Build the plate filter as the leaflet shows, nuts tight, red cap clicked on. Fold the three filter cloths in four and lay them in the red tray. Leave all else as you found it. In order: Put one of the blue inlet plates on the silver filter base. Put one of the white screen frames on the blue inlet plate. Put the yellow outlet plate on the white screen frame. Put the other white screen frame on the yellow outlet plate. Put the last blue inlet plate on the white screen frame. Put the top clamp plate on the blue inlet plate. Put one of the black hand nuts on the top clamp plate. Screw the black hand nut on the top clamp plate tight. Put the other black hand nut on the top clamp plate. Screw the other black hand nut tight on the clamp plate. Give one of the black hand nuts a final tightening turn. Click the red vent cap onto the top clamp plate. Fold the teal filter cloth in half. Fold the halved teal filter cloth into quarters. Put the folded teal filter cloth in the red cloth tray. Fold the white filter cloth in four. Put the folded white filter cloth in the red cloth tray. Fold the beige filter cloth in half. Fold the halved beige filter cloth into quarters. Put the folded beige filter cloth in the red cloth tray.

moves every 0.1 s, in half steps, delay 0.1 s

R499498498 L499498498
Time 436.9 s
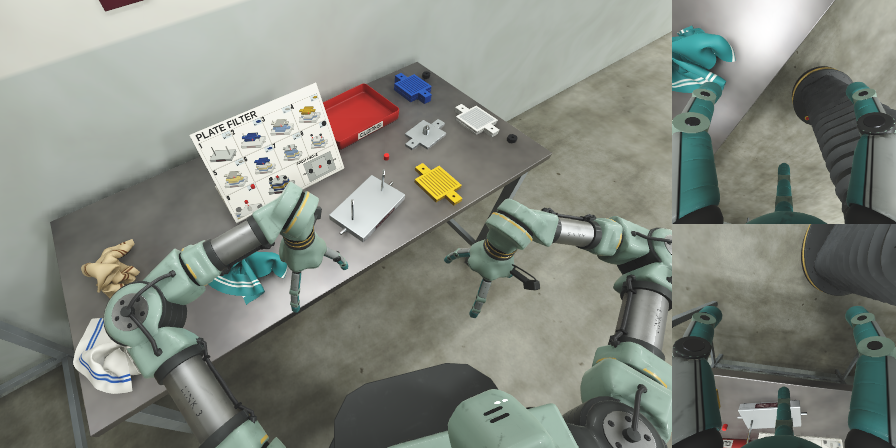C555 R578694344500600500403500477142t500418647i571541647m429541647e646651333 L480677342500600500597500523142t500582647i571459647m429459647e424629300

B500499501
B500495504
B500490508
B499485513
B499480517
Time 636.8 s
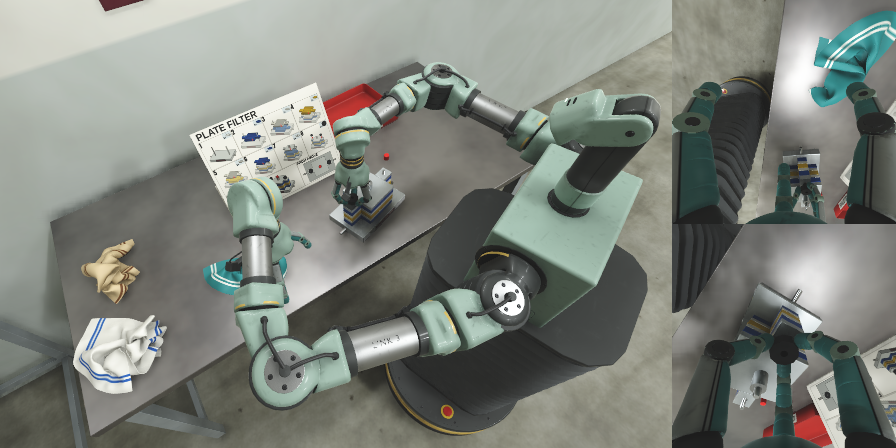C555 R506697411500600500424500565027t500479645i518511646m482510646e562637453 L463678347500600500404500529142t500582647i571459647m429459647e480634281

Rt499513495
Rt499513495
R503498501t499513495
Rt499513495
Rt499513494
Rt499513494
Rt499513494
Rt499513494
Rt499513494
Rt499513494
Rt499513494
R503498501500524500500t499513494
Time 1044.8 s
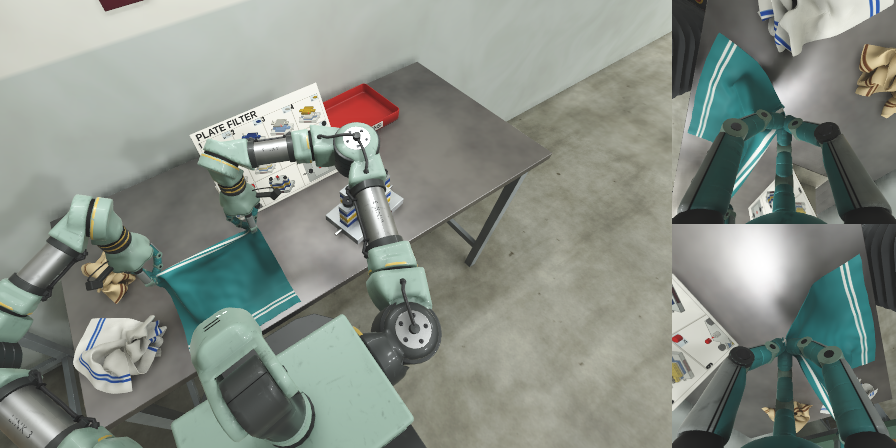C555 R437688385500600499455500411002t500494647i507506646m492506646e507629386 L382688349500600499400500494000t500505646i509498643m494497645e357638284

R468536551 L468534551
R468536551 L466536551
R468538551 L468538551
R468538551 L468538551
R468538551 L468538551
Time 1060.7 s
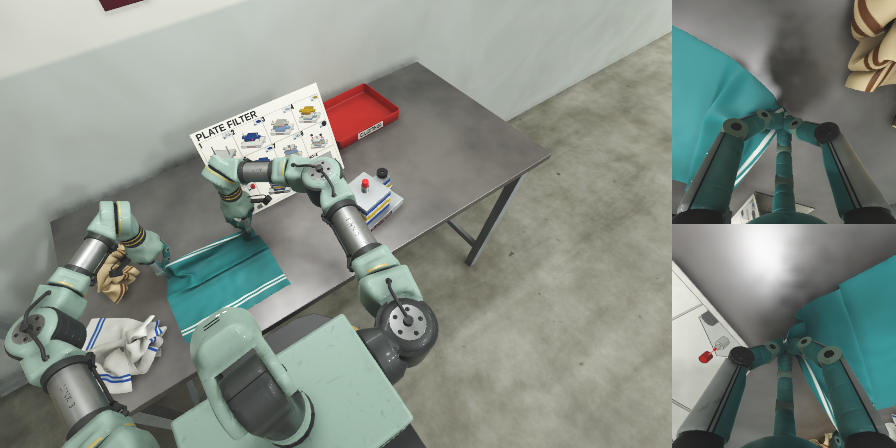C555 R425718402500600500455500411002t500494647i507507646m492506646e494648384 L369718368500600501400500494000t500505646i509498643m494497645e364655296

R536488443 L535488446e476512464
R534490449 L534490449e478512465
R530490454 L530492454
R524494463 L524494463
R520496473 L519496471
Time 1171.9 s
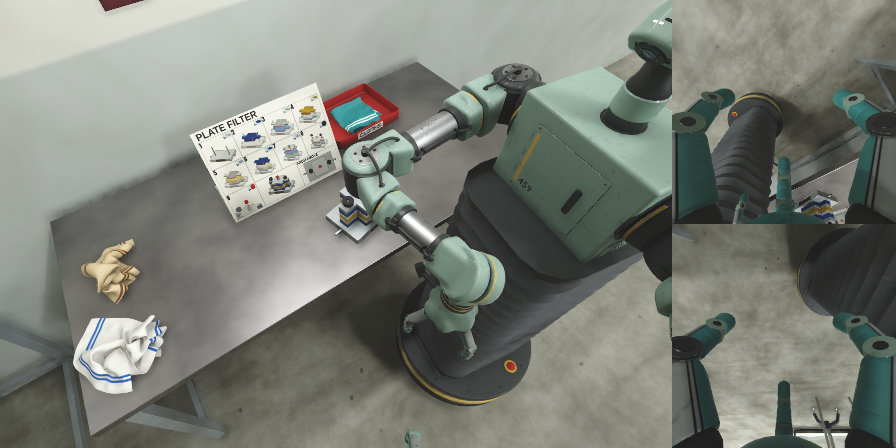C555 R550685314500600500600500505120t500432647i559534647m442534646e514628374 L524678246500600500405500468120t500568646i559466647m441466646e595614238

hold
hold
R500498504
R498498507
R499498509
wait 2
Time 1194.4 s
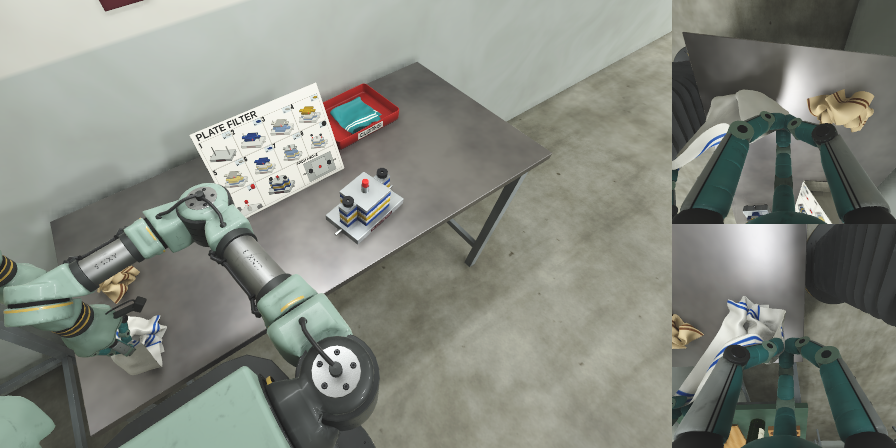C555 R387679305499600500499500400000t500492646i507504647m496506646e445622347 L339679327500600500405500532000t500505647i507499645m491494646e330617256

R558446534499494498500e550470535 L534446489498464501500
R560446533499492498500e551470534 L536446488500464500500
R560446533500492500500 L540448487500464500500
R561448532500490500500 L542446486500464500500
R560448535500490500500 L542446486500464500500
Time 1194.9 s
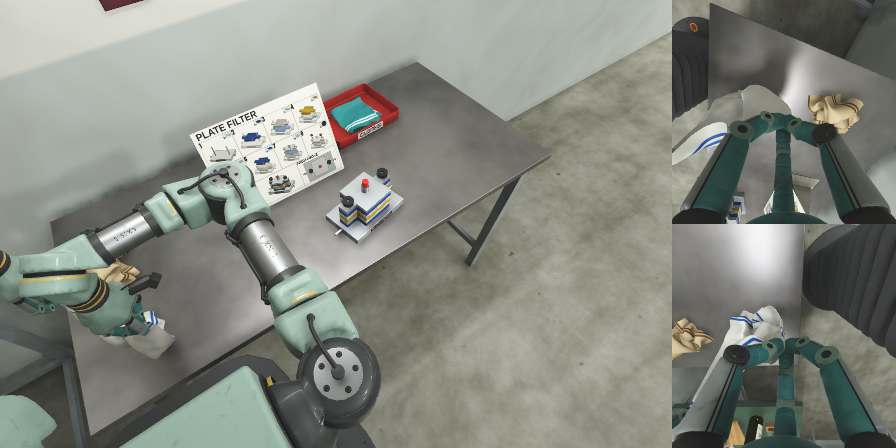C555 R398669312500600500503500400000t500492646i507504647m496506646e455616353 L345669325500600500400500509000t500505647i507499645m492494646e330613255

R562450534500490500500 L543448484499464498500
R563450536500492500500 L546450485499464498500
R562452534500492500500 L547452484500464500500
R563454536500492500500 L549454483498464501500
R562456534499490498500 L549456483498464501500
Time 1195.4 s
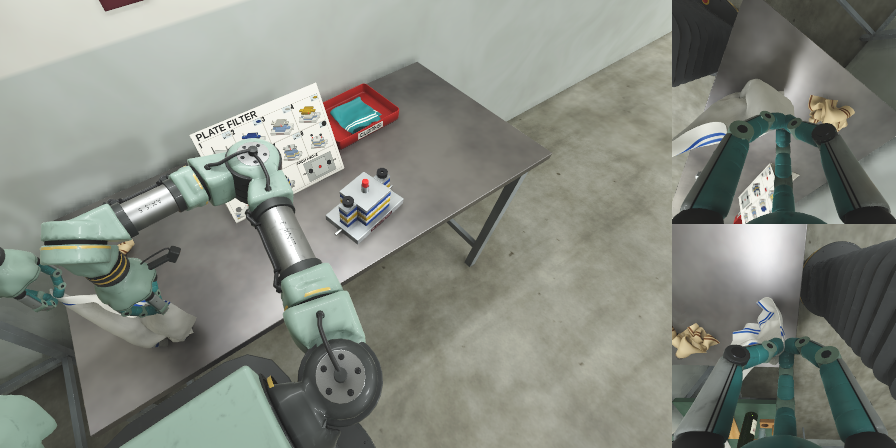C555 R409660319499600500510500400000t500492646i507504647m496506646e468610359 L353660322500600500401500484000t500505647i507499645m492494646e331609255

R562458534499490498500 L551458483500464500500
R562462534499490498500 L551462483500462500500
R561464532500488500500 L553464482500462500500
R561466532500484500500 L553466482499462498500
R561468532500482500500 L555468481499460498500
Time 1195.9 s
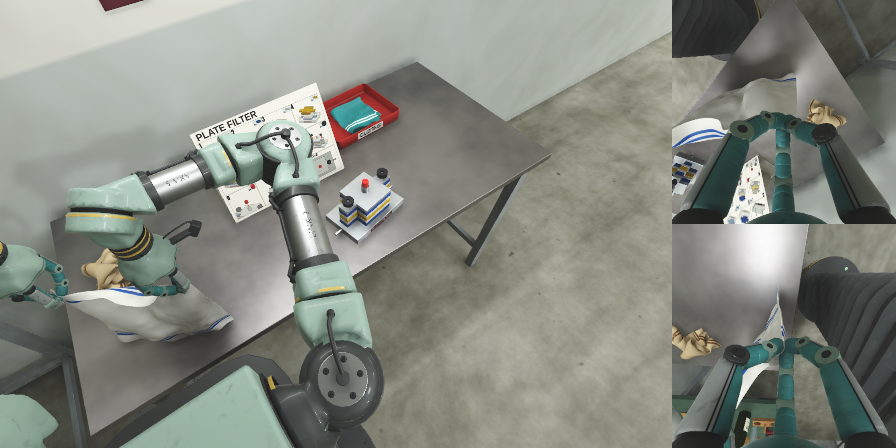C555 R420653325500600499516499401000t500492646i507504647m496506646e479605362 L362653319500600500407500462000t500505647i507499645m492494646e332607257

R560470533500480500500 L557470481500460500500
R560472533500480500500 L561470479500460500500
R560472533502478499500 L562472478500460500500
R561472532502478499500 L564472478500460500500
R561474532501478497500 L566476477500460500500
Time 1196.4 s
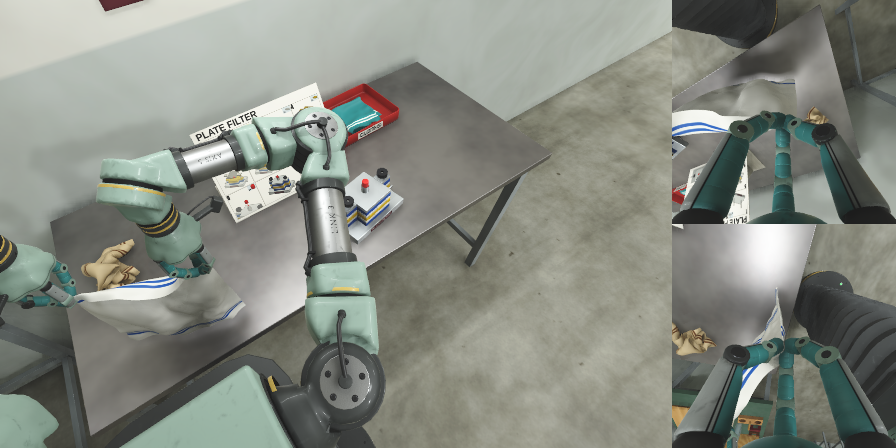C555 R431648332500600499528500404000t500492646i507504647m496506646e493601363 L372647316500600500421500439000t500505647i507499645m492494646e334605260

R559476531499480498500 L566478477500460500500
R554480529499482498500 L561480479499464498500
R546484525500484500500 L553484482499468498500e518512530
R537488518500486500500 L542486486499476498500
R527490513500490500500 L532490488500482500500
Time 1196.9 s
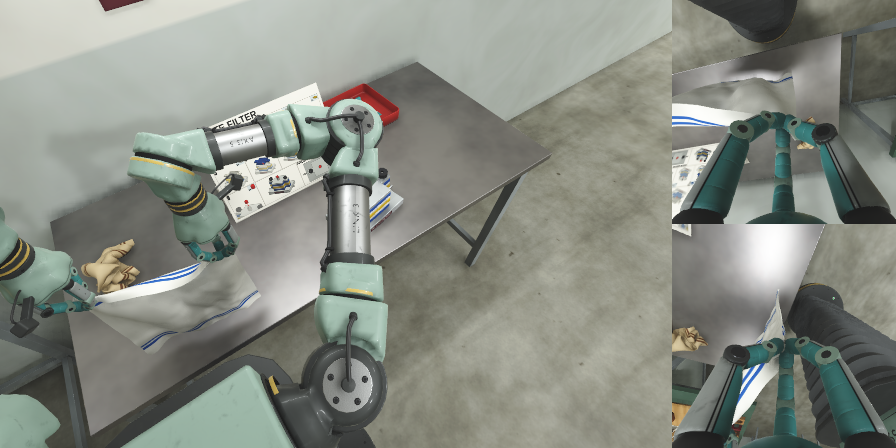C555 R443643339500600499542499409000t500492646i506505647m496506646e508597363 L385643312500600500440500420000t500505647i507499645m492494646e338606266

R515492507 L520494490500488500500
hold
hold
hold
R500498496
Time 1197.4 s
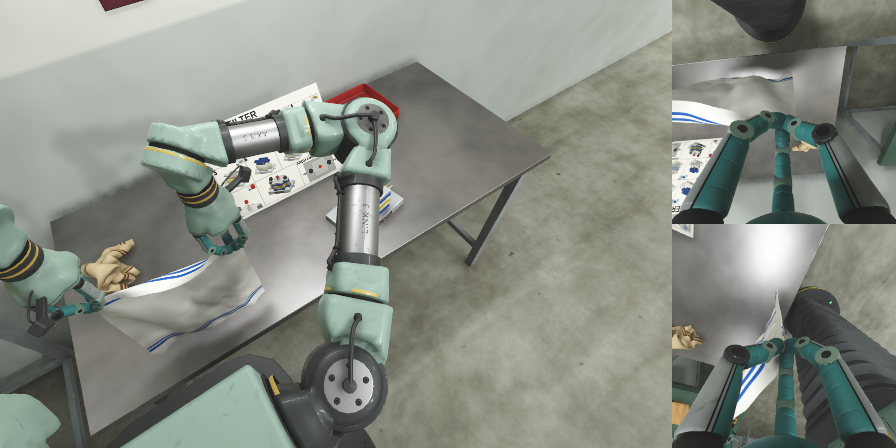C555 R446643341500600499545499411000t500492646i506505647m496506646e511597362 L389643311500600500446500416000t500505647i508499645m493493646e339607267

hold
hold
hold
R498498494 L499498496
L498498494
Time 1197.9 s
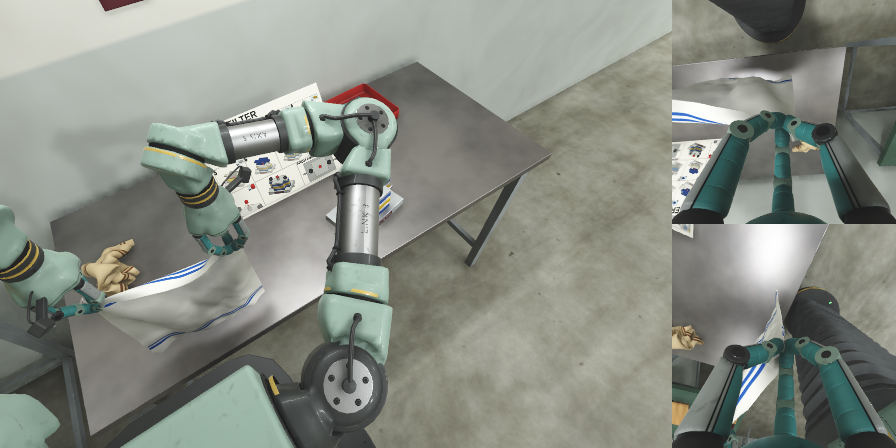C555 R446643341500600499545499411000t500492646i506505647m496506646e511597362 L389643311501600500446500416000t500505647i508499645m493493646e339607267

hold
hold
hold
R501496497501498502500
hold
hold
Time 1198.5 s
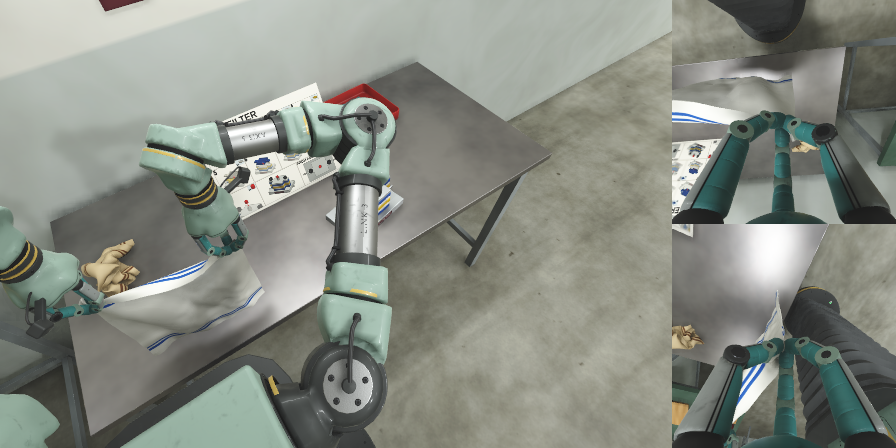C555 R445643340500600499545499411000t500492646i506505646m496506646e510597362 L388643310501600500446500416000t500505647i508499645m493493646e338607267

R500498496
hold
hold
hold
hold
hold
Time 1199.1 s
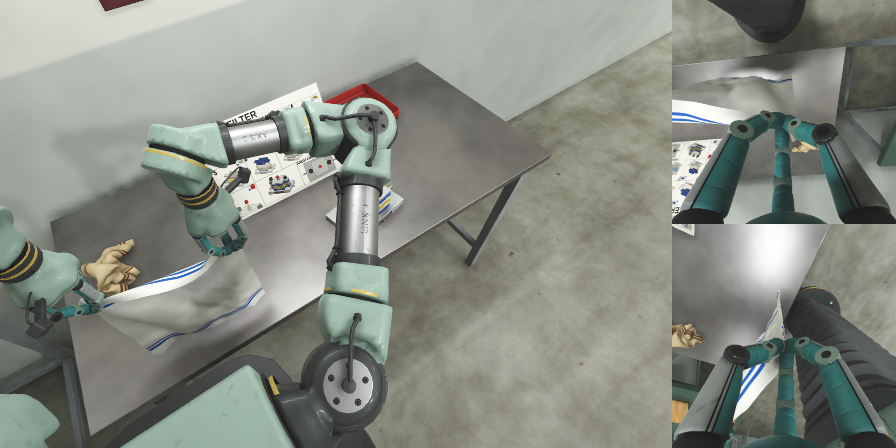C555 R445643340500600499546500411000t500492646i506505646m496506646e511597362 L388643310501600500446500416000t500505647i508499645m493493646e338607267

hold
hold
hold
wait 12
R507498495 L507498491
R512498493500498500500 L515498484500498500500
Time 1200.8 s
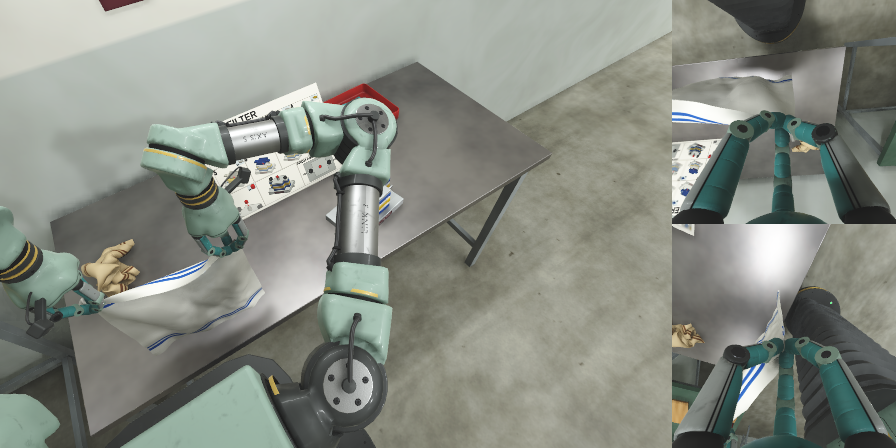C555 R445643340500600499546500411000t500492646i506505646m496506646e511597362 L389643310500600500446500416000t500505647i508499645m493493646e338607267

R524498489500496500500 L528498472500494500500
R532496483500492500500 L540498464500492500500
R543498479500490500500 L549498456500490500500
R550498474500490500500 L554498452500490500500
R553500471500490500500 L555498449500490500500
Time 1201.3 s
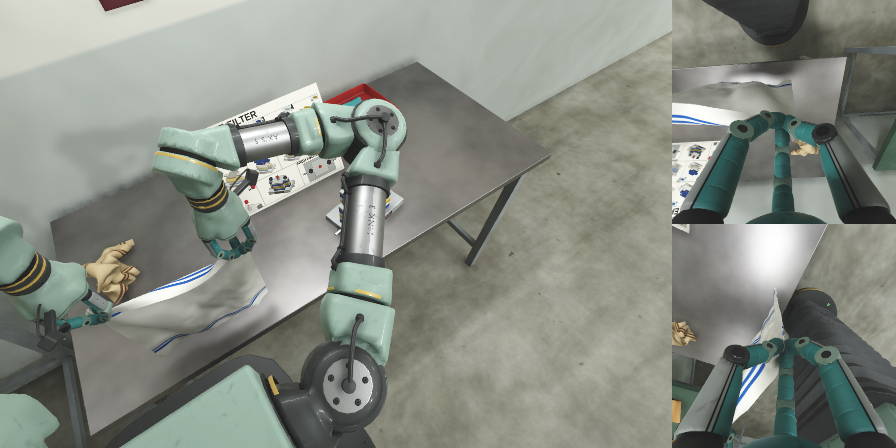C555 R452643338500600499550500413000t500492646i506505646m496506646e516598362 L396643304500600500450500413000t500505647i508500645m493493646e340609270

R556500468500490500500 L557500448500490500500
R559502465499492498500 L559502448500492500500e530532540
R562504461499494498500 L559506448500494500500e537546548
R563512459 L558514450e546558553
R560520460 L551522455e547564551
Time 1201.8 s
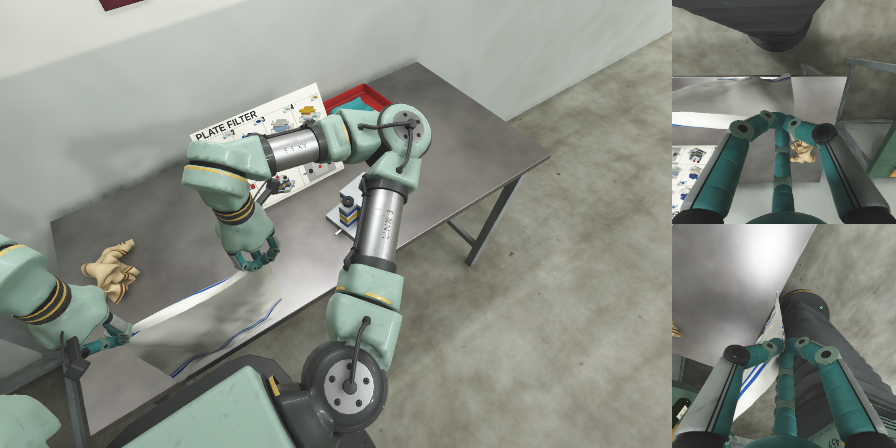C555 R463644331500600499554499416000t500492646i506505646m496506646e525599360 L407644295500600500455500411000t500505647i508500645m493493646e347615278

R542536469 L537536467
R523548481 L520548480
R507562491 L507562491
R497570499 L499572496
R492572507 L494574502
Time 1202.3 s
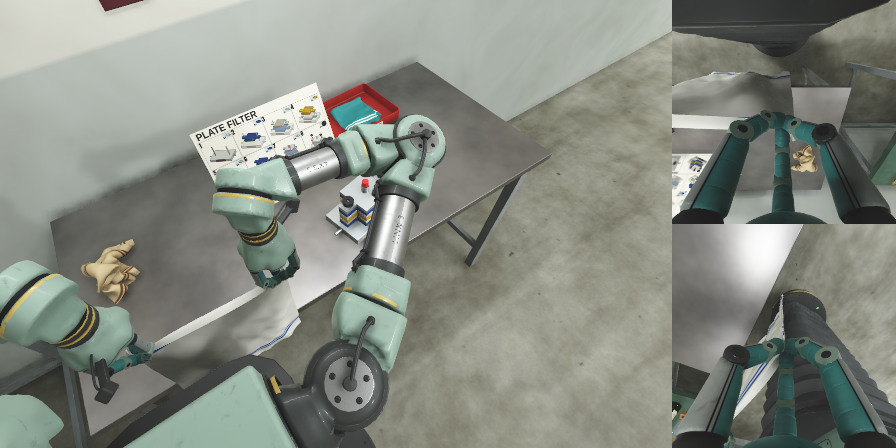C555 R469654328500600499554499416000t500492646i506505646m496506646e529605360 L412654291500600500455500411000t500505647i508500645m493493646e351627282

R490572512 L491574510
R489572515 L487570516
R487570518 L484570521
R486570518 L483568522
R484568521 L481568522
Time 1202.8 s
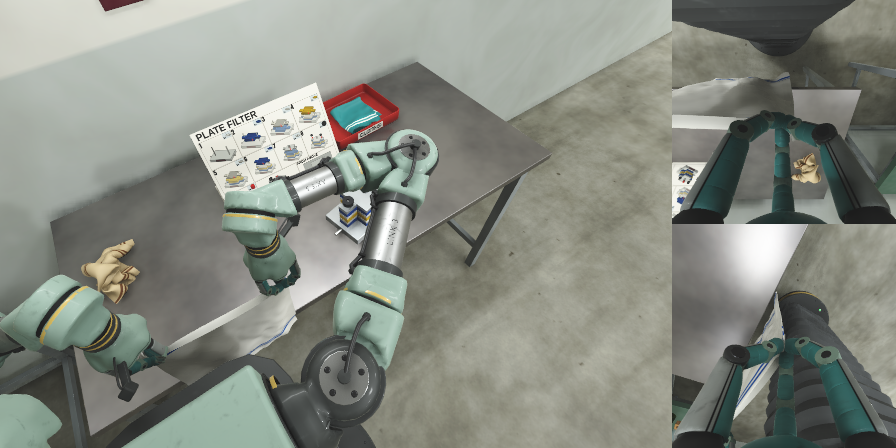C555 R466668332500600499554499416000t500492646i506505646m496506646e529614361 L410668295500600500455500411000t500505647i508500645m493493646e348638278

R483568522 L483568522
R483566522 L483568522
R483566523 L481568524
R481564524 L481566524
R480564527 L478564527
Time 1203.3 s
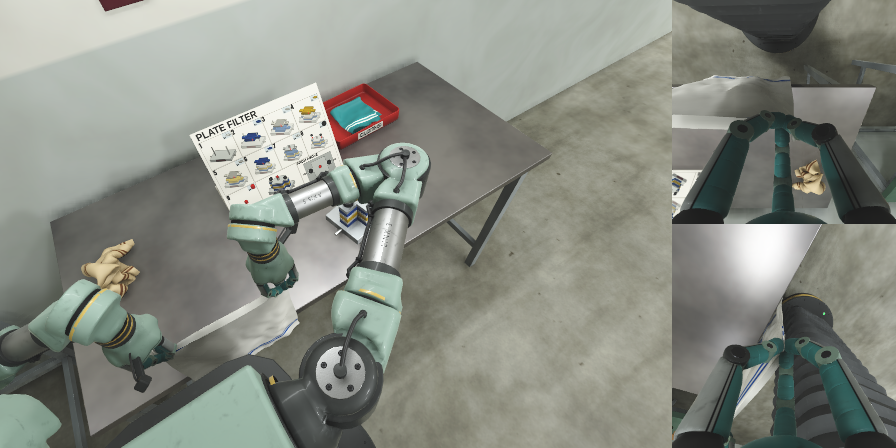C555 R463680336500600499554499416000t500492646i506505646m496506646e528621362 L407680299500600500455500411000t500505647i508500645m493493646e347645274

R477562530 L477562530
R476560533 L474560533
R473558536 L475558535
R473554540 L472554539
R471550543 L471550541
